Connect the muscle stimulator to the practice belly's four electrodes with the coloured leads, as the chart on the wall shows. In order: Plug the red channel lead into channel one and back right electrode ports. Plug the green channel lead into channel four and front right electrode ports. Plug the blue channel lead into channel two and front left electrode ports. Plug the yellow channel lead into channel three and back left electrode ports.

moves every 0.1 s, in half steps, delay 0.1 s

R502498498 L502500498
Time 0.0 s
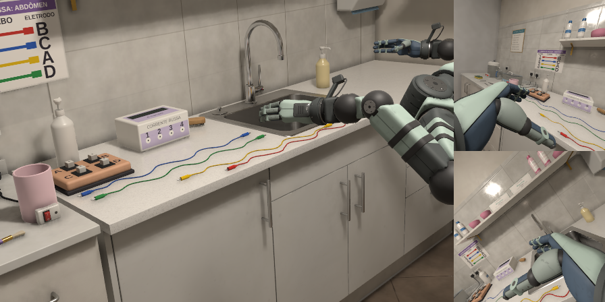C519 R627575716405500468468494594081t513490603i518589604m503590605r489590602e749571705 L528590593468541585594527522081t513510603i518411604m503411605r489410602e610613518

Lm500501500
Li498500500m500516499r500509501
R502500500 L502498500i496500500m500537488r500536496
Li496500500m501547468r502554473
Li497500500m502536463r502544457
Lm501516473r502521462
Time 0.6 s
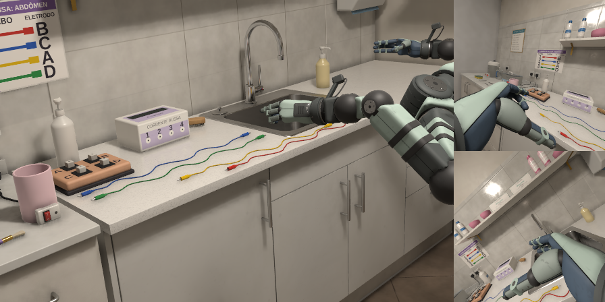C519 R627575716405500468468494594081t513490603i518589604m503590605r489590602e749571705 L529590593468542585594527522065t513510603i514411604m504455585r490457588e610613518

Lm501504488r501504480
Lm500501494r501501493
Lm500500496r500500496
Rm500499500 Lm500500497r500499497
Ri498500500m500484499r500491501
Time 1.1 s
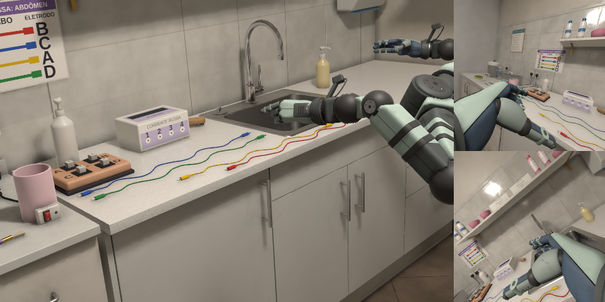C519 R627575716405500468468494594081t513490603i518589604m503590605r489590602e749571705 L529590593468542585594527522061t513511603i513411604m505463563r492467557e610613518

Ri496500500m500463488r500464495
Ri496500500m501453468r502446473
Ri497500500m502464463r502456456
Rm501484473r502480460
Rm501496488
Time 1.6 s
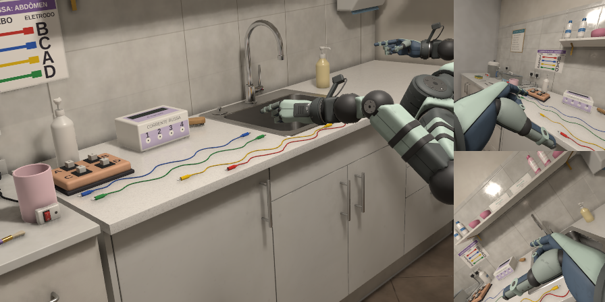C519 R627575716405500468468494594061t513490603i513589604m505539572r491534569e749571705 L529590593468542585594527522061t513511603i513411604m505463563r492466556e610613518

Rm500498494r500500493
Rm500500496r500500497
R500502502503500496500t500503501i500497501m500500497 L498500502496502500500t500496501i500503501
R499506508507498489500t500507501i500493501r500500499 L493504511490504503500t500493501i500507501
R496510515510498481500t500509499i500490498 L488506520484504504500t500491499i500510498
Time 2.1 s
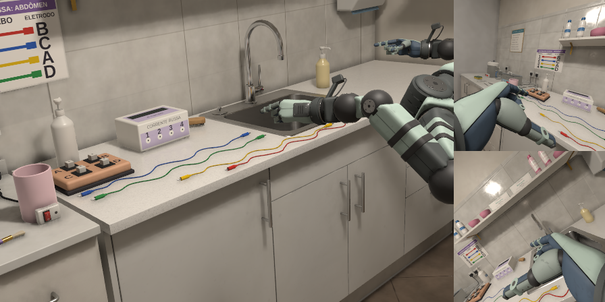C519 R626576717405503468467494594059t513491604i513587604m505537563r491534555e749570705 L528590594469543585594527521058t513509604i513413604m505463563r492466556e609613518

R492512521513498474500t500511494i500490493 L485508524478506505500t500490494i500510493
R493514523516498470500t500511489i500491489 L481508528474508505500t500489489i500509489
R493516525518498468500t500511488i500491489 L480510533470508506500t500489488i500509489
R493518527520496467500t500510491i500491493 L480512535468508506500t500490491i500509493
R491518527520496465500t501510496i501490497 L480512537468510506500t501490496i501510497
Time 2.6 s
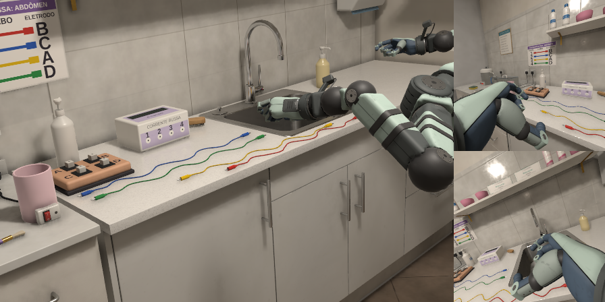C519 R624580723410530468463489592032t513509593i513570593m505537563r491534555e747564705 L523593601472559575593535508032t513491593i513430593m505463563r492466556e599605518

R491520527518498466500t501509498i501490499 L478512537468510506500t501490498i501510499
R491518525518498468500t501505500i501495500 L478512537468510506500t500495500i500505500
R491518525520496467500i500496500 L480512535470510506500i500504500
R491518525520496465500 L480512537471510508500
R491518525520498465500 L480510537469508508500
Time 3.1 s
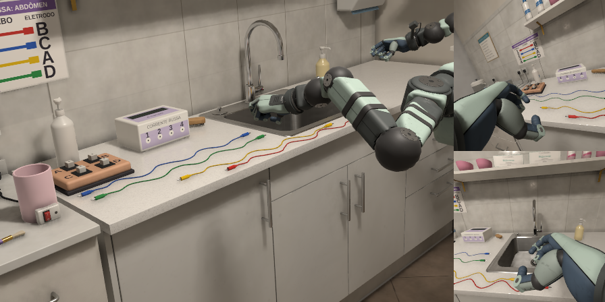C519 R622587730425560473456485589017t514518591i514559592m505537563r491534555e738553705 L518597611475577559592539489017t513482591i514441592m505463563r492466556e583594522

R489518526520498465500t500503500 L480510537468508506500t501497500
R489518526520498465500t500501499i501497499 L480512537468510506500t500499499i500503499r500500499
R491520525518498466500t500506498i501492497m500500498r500500498 L481512539468510506500t500494498i501508497m500500498r500500498
R491520523518496468500t500501500i500500499m501500500r500500501 L481512539469510508500t500499500i500501500m500501500r500500499
R491520523520496467500i499502501m500500501r500500501 L480512537469510508500i500498501m500500501r500500501
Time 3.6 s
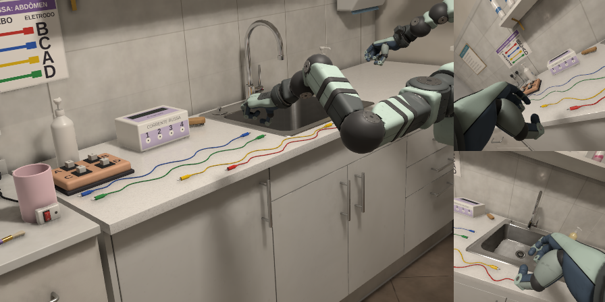C519 R620593737448584484450485585011t514522590i515554590m505537561r491534554e725541703 L512601620474589537588538471011t514478590i515446590m505463561r492466555e567587533

R489520526520498465500m500500501 L480512537469510508500m500500501r500500501
R489520526520498465500 L481512539468508506500
R489522524518496466500i500501500 L481512539468508506500
R491522523518496466500 L483512538468510506500
R491522525520498467500 L483514538468510506500
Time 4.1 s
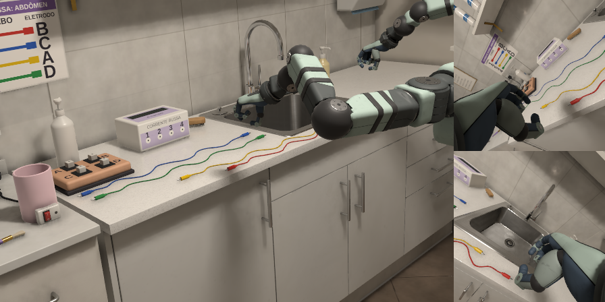C519 R617599745476597499442487581014t514521591i514558592m505537562r491534556e707534700 L506605629471595513583531453013t514479591i515443592m505464562r492466555e554583549

R491522523520498467500 L483514538471510508500e474480566
R491522523518498468500 L483514538471508508500e479468563
R491522523518496468500 L482512536471508508500e483468560
R491524525520496467500 L483512538468510506500e486470564
R489524526520496467500 L485516538468510506500e488472568
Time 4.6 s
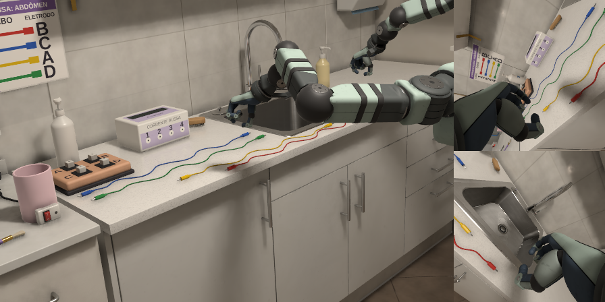C519 R615606752505599516437491577014t514521591i514558591m505537562r491534556e688533696 L500609639466594489577521439013t514479591i515443592m505464562r492466555e548578565

R491526523520498465500 L483514538469510508500e492468569
R491524523520498467500 L483514538469510508500e496470569
R491522523518498470500 L484512536472508505500e500472564
R492522521517498472500 L488512532476508505500e501476560
R496520517515498474500 L491510525480506504500e504478552
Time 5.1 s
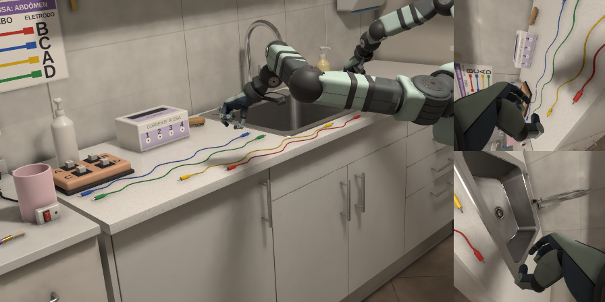C519 R612612759532589533433497574014t514521591i514558591m505537562r491534556e668539691 L494613648460586468571506430013t514479591i515443592m505464562r492466555e546570582

R497516512511498478500 L492508519482506504500e505484544
R499508508508498487500 L495504513488504503500e504490532
R500502504
hold
L504498498500500500500
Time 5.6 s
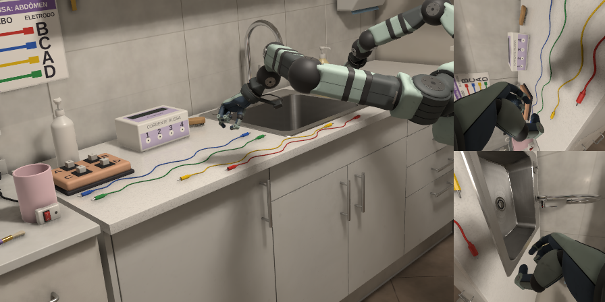C519 R611615762543581540432500573014t514521591i514558591m505537562r491534556e659545688 L492615652457581460568500427013t514479591i515443592m505464562r492466555e547566590

R504500498500500500500
L504498500
hold
R504498500
R506498499
R508498499
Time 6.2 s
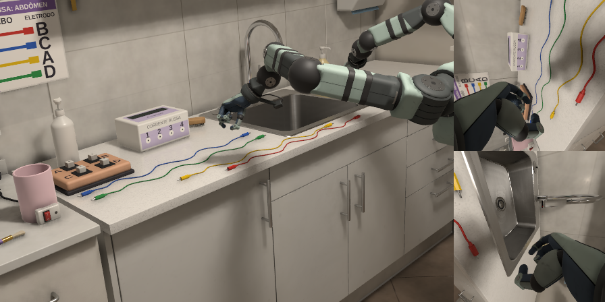C519 R611615762543581540432500573014t514521591i514558591m505537562r491534556e659545688 L492615652457581460568500427013t514479591i515443592m505464562r492466555e547566590

hold
hold
hold
R504516498504500498500t500502499i500499500 L502516498498500502500t501499500i500501500
R503538496505500493500t500504499i500496499m500500498r500500498 L504538498495500505500e500504514
R503566496509502489500t500501500i500499500m500500499r500500499 L504564498491498509500
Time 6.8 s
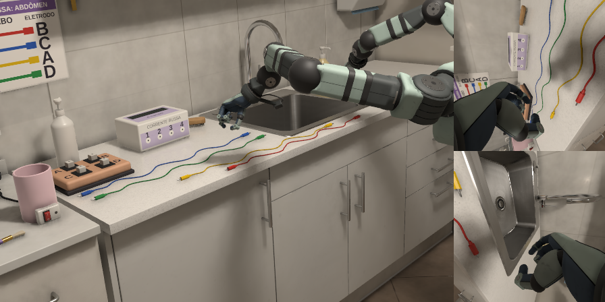C519 R612616762543580541432500573014t514521591i514558591m505537562r491534556e659545688 L492616651457581460568500427013t514479591i515443592m505464562r492466555e547567590

R504582498511502489500m500500501 L502578500489500511500
R505590495512500486500m500500501r500500501 L502586498489500511500
R505584493512500486500e467574510 L504580498489500511500
R505568493509502491500e478570517 L506562497491500511500
R508546497505502493500e490554515 L504542498495500509500
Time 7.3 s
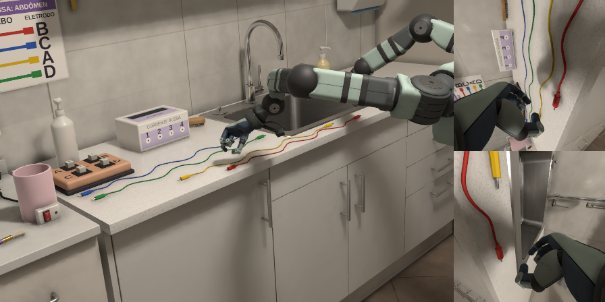C519 R612635761552571548432500574012t514522591i514557591m505537562r491534555e650560689 L492635651450572452569499427012t515478591i515443592m505464562r492466555e546572596

R508522497e495532511 L504520498
R506506497502500500500e494516503
Re496506498 L504496498500500500500
hold
R502500500 L504500502
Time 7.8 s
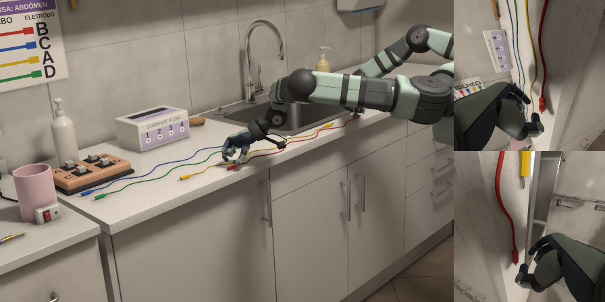C519 R613642761554568549433500574012t514522591i514557591m505537562r491534555e648566691 L492641650447569451569500427012t515478591i515443592m505464562r492466555e546575598

R502512500498498502500e503514512 L504510502
R504524498e508522519 L506522501502502498500
R504528500498498502500 L506524499
R504524498 L506522497
L504512498
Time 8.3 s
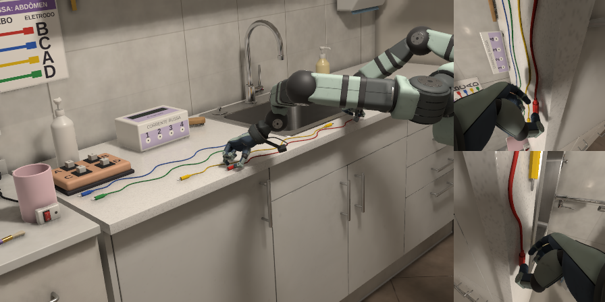C519 R612646761553569549432500573012t514522591i514557591m505537562r491534555e650569693 L492645651448570451568500427012t515478591i515443592m505464562r492466555e546576598

hold
R502500500
hold
Rt501502500i500498500 Lt500499500i500502500
Rt501505500i501495500 Lt500496500i500505500
hold
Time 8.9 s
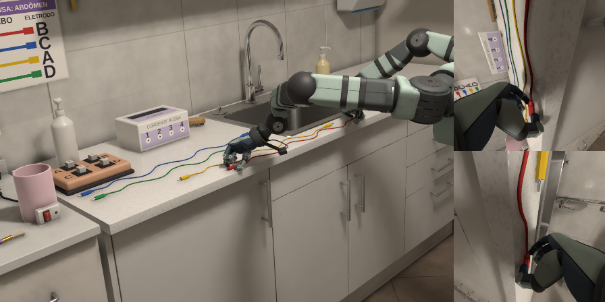C519 R613647761553569549432500573012t514522591i514557591m505537562r491534555e649570693 L493646651448570452568500427012t514478591i514443592m505464562r492466555e545577599

Ri501495500 Lt501496500i501505500
Ri500495500 Li501505500
Ri500495500 L504502498i501505500
Rt500502500i500495500 Lt500498500i500505500
Rt500502500i500495500 Lt500498500i500505500
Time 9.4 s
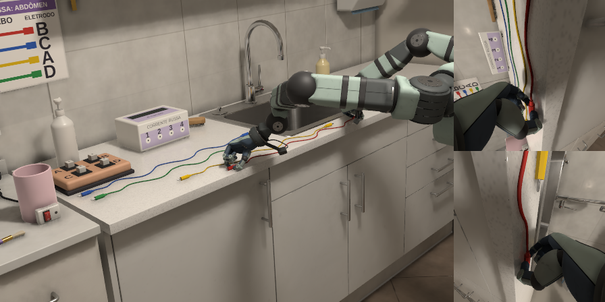C519 R612647761553570549432500573004t514527591i515550592m505537562r491534555e649570693 L492646651448570452568500427005t514473591i515449592m505464562r492466555e545577599

Rt501502498i501496498 Lt500497500i501505500
Rt501510494i502490493m500500498r500500498 Lt500501499i500501499
Rt503517489i504484488m500500497 Lt501493496i502508495m500500499r500500499
Rt502519488i504483487r500500497 Lt502486491i503515490m500500497r500500497
Rt503520488i505481487m500500497 Lt503480488i504518487
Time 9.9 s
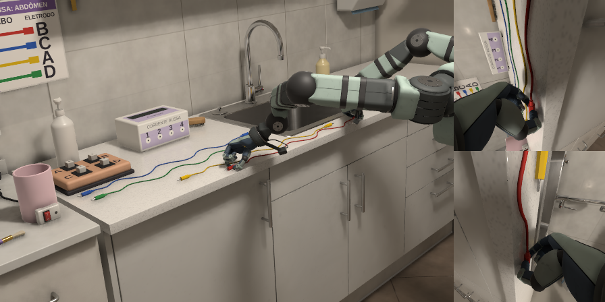C519 R612647761553570549432500573002t515528590i515548591m505537561r491534554e649570693 L492646651448570452568500427002t514472590i515451591m505464562r492466555e545577599

Rr500500498 Lt503481489m500500497
Rm500500497r500500498 Li504519487m500500497r500500498
R504502500i505481486r500500498 Lt503480488r500500498
Lm500500497r500500498
Rt503520487m500500498r500501498 Lr500500498
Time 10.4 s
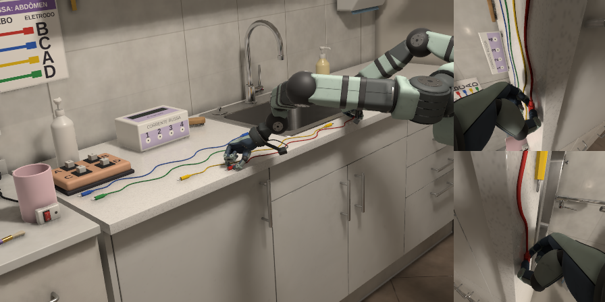C519 R612647761553570549432500573001t515528590i515547592m505537557r491534551e649570693 L492646651448570452568500427001t514471590i515452591m505464557r492466551e545577599

hold
Lm500500498r500500498
Rm500501498r500501498
R504498500 L504500498
R502482498500498500500 L504482500500500498500m500499499r500499499
R500462496500496500500 L506460501503498496500
R493438489498490500500t502516490i504484489m500500499r500501499 L509434505511496493500t503482488i504518487m500499499r500499499
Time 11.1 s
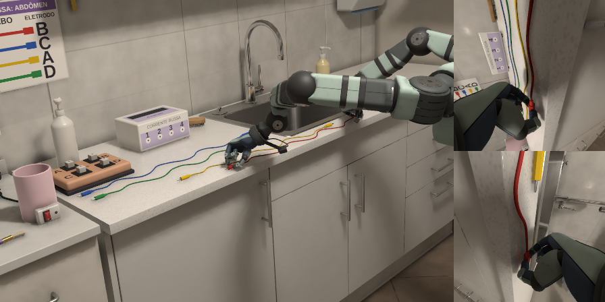C519 R612645761552570549431500573002t515528590i515547592m505538553r491535547e650569693 L493644651448571452568500427001t514471590i515452592m505463554r492466548e546577599

R488424481498482500500t501512493i503488492m500501498 L513424510519492490500t502486492i503514491m500499498r500499499
R479426474496474502500t501509495i502490494 L516426516524490485500t501491495i502510494
R472438471496468502500m500501500 L516436518528488482500i502509495m500500499e502486486
R466454470494464501500m500500501 L514448518530488482500r500499499
R464464468494464501500 L512456517530488480500m500500501
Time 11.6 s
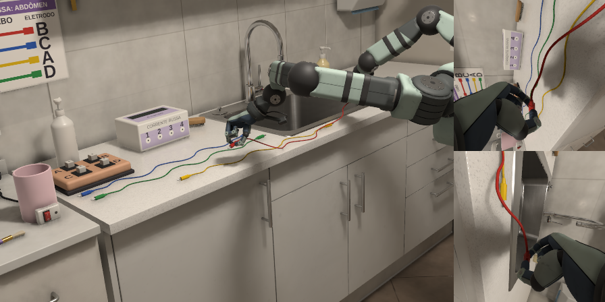C519 R606629755541571557418501557003t515528590i515547592m505539552r491536547e656553691 L496628655461585464574505433002t515471590i517452592m505462552r492464547e546570594

R466472466494464501500 L514462516530490480500
R468474466496464500500 L514464516530490482500
R468476468496464500500 L516468516530488482500
R468480470494464503500e526486513 L514472516530488480500
R466480470494462503500e526490515 L514474516532488480500
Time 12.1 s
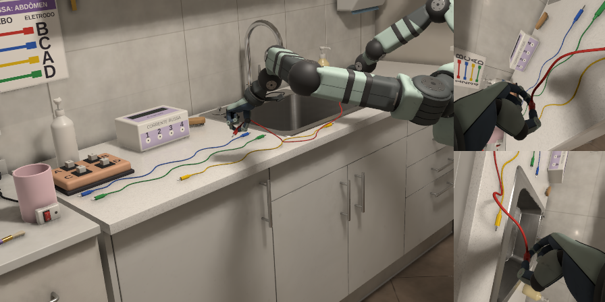C519 R596622747521574564404503527002t515528590i516547592m505538552r491536547e662544690 L499619660479597486581509442001t514471590i518452592m505462553r492463546e546568589

R466480470494462501500e522492511 L514474516530488482500
R466478468496464500500e517494508 L514474514530490482500
R468478468496464502500 L514474514530490480500
R468480468494464503500 L514476514530488480500t502491496i499509494
R468480470494464501500 L516476516530488482500
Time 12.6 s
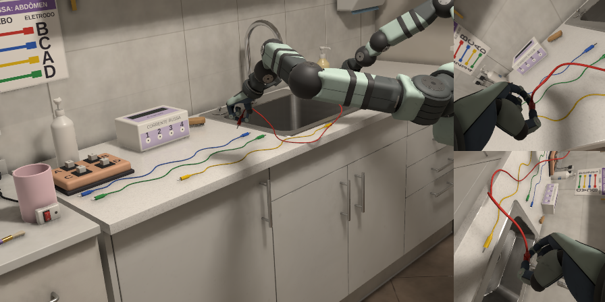C519 R586617738499577564400503494002t515528590i516547592m505538552r491536547e668541692 L503613665497599512588508453001t514471590i518452592m505462553r492463546e546569585

R468480472494462501500 L516478516530490482500
R468480472496464500500 L514478514532490480500
R466478472496464502500 L514478514530488480500
R466480470494464501500 L516476514530488482500
R470480471494466501500 L516478516528490482500
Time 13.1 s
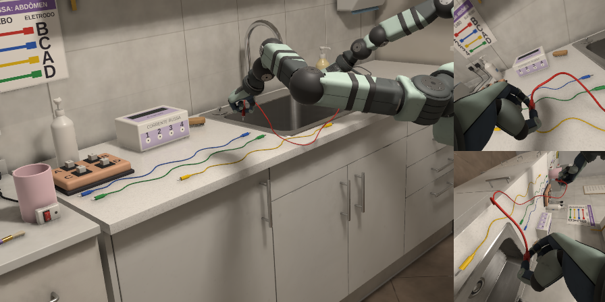C519 R576612731478579557407502462002t515528590i516547592m505538552r491536547e670541694 L506608670510592539593504464002t515472590i515452592m505462553r492463546e546571580

R473482475496468500500 L516480514526492483500
R479486480496476502500 L511484511521492487500
R486490486498484502500 L509488505515494492500
R495494493498492500500
hold
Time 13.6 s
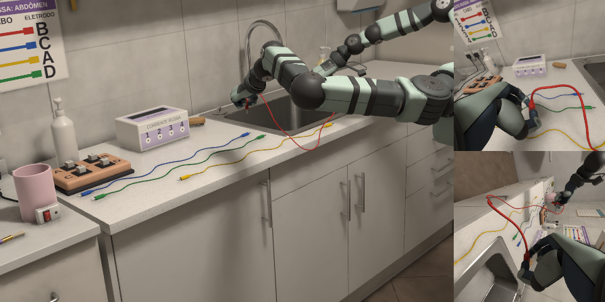C519 R569609725466581548418500443002t515528590i516547592m505538552r491536547e668545696 L509604674517581556596500471002t515472590i515452592m505462553r492463546e546573576

R504498500 L504498500500500500500
hold
hold
hold
hold
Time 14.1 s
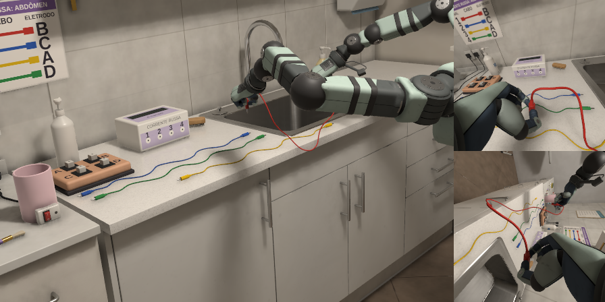C519 R569609725467581548418500443002t515528590i516547592m505538552r491536547e668545696 L509604674517581556596500471002t515472590i515452592m505462553r492463546e546573575

hold
hold
hold
hold
B501501500
B504506501
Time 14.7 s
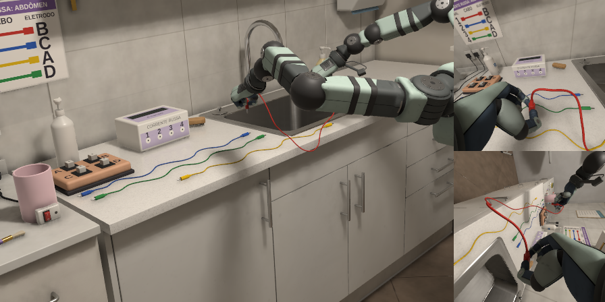C519 R569609725467581548418500443002t515528590i516547592m505538552r491536547e668545696 L509604674517581556596500471002t515472590i515452592m505462553r492463546e546573575

L502498500 B510513503
B516520504
B521527505
B525533506
B530539508
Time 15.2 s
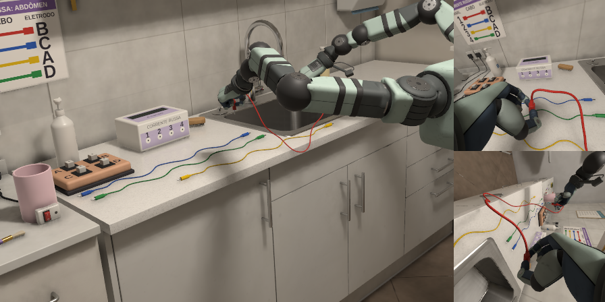C519 R556609724466581547419500442002t515528590i516547592m505538552r491536547e657545697 L496604673517581556596500472002t515472590i515452592m505462553r492463546e537573575

B534544509
B538549510
B540553510
B542556511
B544558511
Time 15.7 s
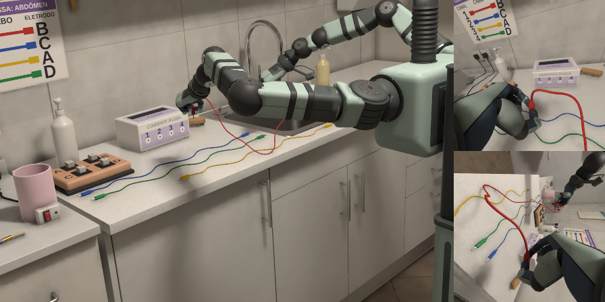C519 R521609721464581546421500439002t515528590i516547592m505538552r491536547e625545697 L463604668515581557597500475002t515472590i515452592m505462553r492463546e508573572

B545559511
B545559511
Rt500509496i502490493 B543557511
B542555511
B540552511
